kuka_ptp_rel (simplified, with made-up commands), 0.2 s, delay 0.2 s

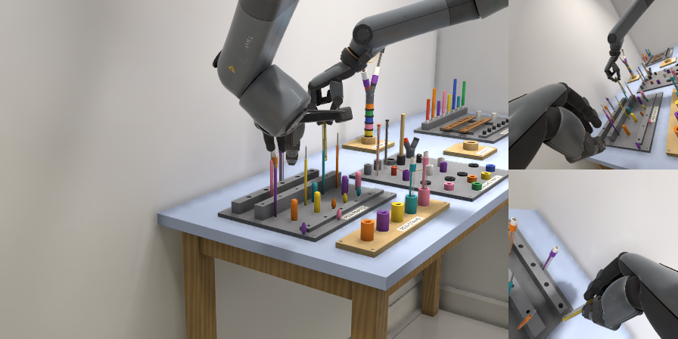R joints 28 45 -35 61 62 -35 -8, 650 -403 150, 1 0 -100, 97 23 1, 4, tips 17 36 124, 24 57 125, 6 57 125, -13 41 62. L joints 49 63 -85 93 -160 -19 -129, 487 87 207, 17 -48 -86, -50 71 -50, 14, tips 17 -32 124, 25 -62 124, 6 -62 125, -14 -63 121. Torso joints 889. Camera -12 1062 491, 48 -83 -28, -87 -50 -1

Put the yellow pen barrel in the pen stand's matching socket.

R: PTP_REL {A1 -3.78, A2 5.73, A3 1.92, A4 11.07, A5 2.33, A6 -2.88, A7 0.44}
R: GRIP(0.0)
R: SET_thumb({thumb_x 0.4, thumb_y 0.9, thumb_z -0.8})
R: SET_middle({middle_x 0.0, middle_y -1.3, middle_z -0.3})
R: SET_ring({ring_x -0.1, ring_y 0.3, ring_z -1.2})
L: PTP_REL {A1 -0.02, A2 0.20, A3 0.06, A4 0.36, A5 0.08, A6 0.17, A7 -0.11}
L: GRIP(13.8)
